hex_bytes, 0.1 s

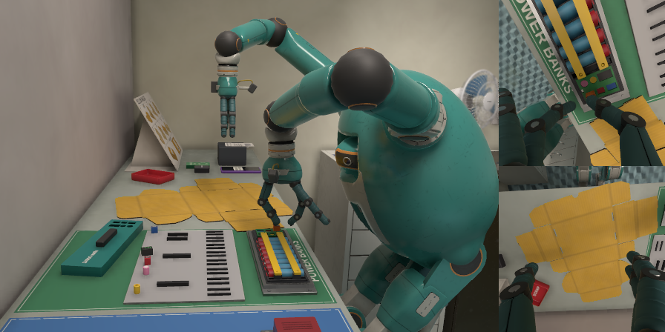R -61 175 1286, 0 100 0, 10 0 -99, 126, tips 0 -75 146, 12 74 147, -12 74 147. L 84 336 967, 6 100 -3, -93 6 36, 56, tips 0 15 144, 12 -101 131, -12 -16 146. Base. Camera 386, 1 22 98, 100 -3 0

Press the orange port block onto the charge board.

80080080080080080000080080080080080080080080080080080080080080080083E80080780D800800800800800800800800800
